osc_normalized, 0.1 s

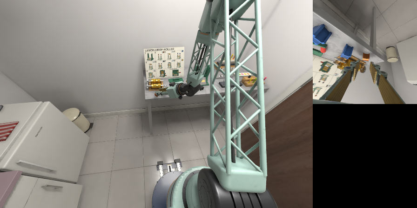R 771 84 67, 61 52 -60, -64 77 1, 42. Base. Camera 57 201 741, 64 -8 -76, -12 -99 0

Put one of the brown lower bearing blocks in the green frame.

[0.008, 0.009, -0.016, 0.000, 0.000, 0.000, 0.52, 0.000, 0.000, 0.000]
